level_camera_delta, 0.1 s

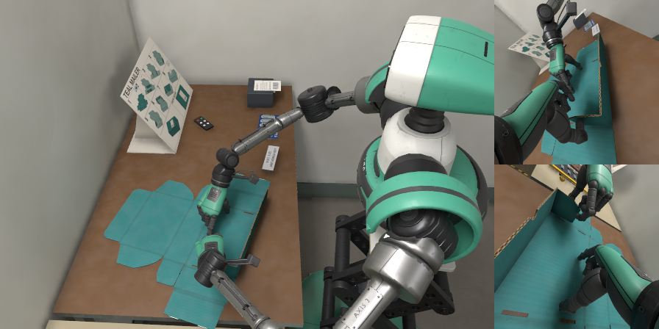R -113 1014 749, -1 100 -1, -47 -2 -88, 68, tips 17 -11 122, 15 100 125, 6 44 75, -10 40 66, -21 39 60. L -99 974 595, -2 99 15, 12 15 -98, 27, tips 16 -18 106, 16 -75 108, 6 -44 75, -10 -40 66, -21 -39 60. Base. Camera 1028, -1 71 71, 100 2 0

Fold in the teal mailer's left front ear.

R503510501501500499485t502503500i501492502m500500500r500500499l500500500 L518499530500520500499t499499500i500500500m500500500r500500499l500500500 B500500500
